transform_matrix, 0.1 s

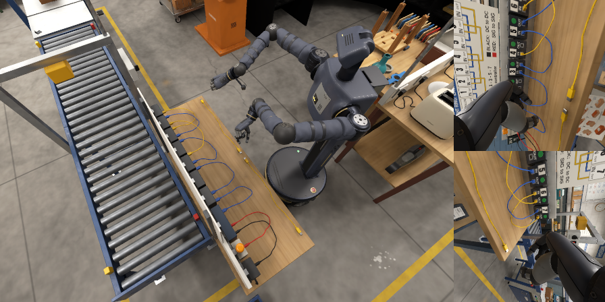R 627 -376 155, 33 -57 -75, 87 50 0, 15, tips 15 26 124, 16 68 125, 6 43 74, -10 40 66, -21 39 59. L 534 57 137, 1 67 -75, -100 0 -1, 14, tips 15 -26 125, 15 -67 125, 7 -43 74, -10 -40 66, -21 -39 59. Base. Camera 721 714 1227, -7 -49 -87, -98 17 -2
right matrix: -0.374 0.865 0.333 0.627 0.651 0.501 -0.571 -0.376 -0.661 0.004 -0.750 0.155; gripper: 0.015; thumb: 0.015 0.026 0.124; index: 0.016 0.068 0.125; middle: 0.006 0.043 0.074; ring: -0.010 0.040 0.066; little: -0.021 0.039 0.059
left matrix: 0.002 -1.000 0.005 0.534 -0.746 0.002 0.666 0.057 -0.666 -0.005 -0.746 0.137; gripper: 0.014; thumb: 0.015 -0.026 0.125; index: 0.015 -0.067 0.125; middle: 0.007 -0.043 0.074; ring: -0.010 -0.040 0.066; little: -0.021 -0.039 0.059
base: 0.000 0.000 0.000

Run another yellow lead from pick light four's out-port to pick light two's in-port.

right matrix: -0.346 0.884 0.315 0.672 0.659 0.468 -0.589 -0.382 -0.668 0.004 -0.744 0.136
left matrix: 0.086 -0.994 -0.070 0.528 -0.741 -0.111 0.662 0.040 -0.665 -0.005 -0.746 0.114; index: 0.015 -0.068 0.125
base: 0.000 0.000 -0.001
